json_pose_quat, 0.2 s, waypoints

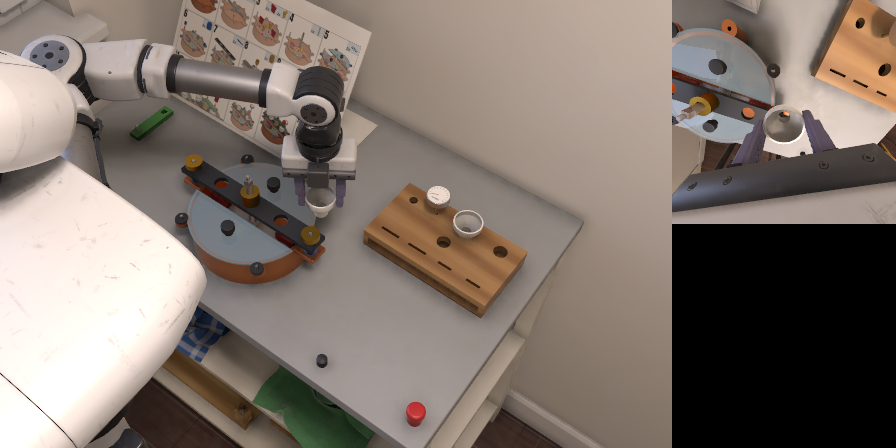R 636 -10 981, 1 0 -100, 55 -84 1, 51. Base. Camera 10 -496 1949, 49 36 -80, 59 -80 1
{"arm": {"position": [0.636, -0.010, 0.981], "rotation": [0.002, 0.958, 0.286, 0.004], "gripper": 0.051}, "base": [0.000, 0.000, 0.000]}

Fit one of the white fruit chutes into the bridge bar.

{"arm": {"position": [0.610, 0.032, 0.979], "rotation": [0.002, 0.964, 0.265, 0.004], "gripper": 0.046}}
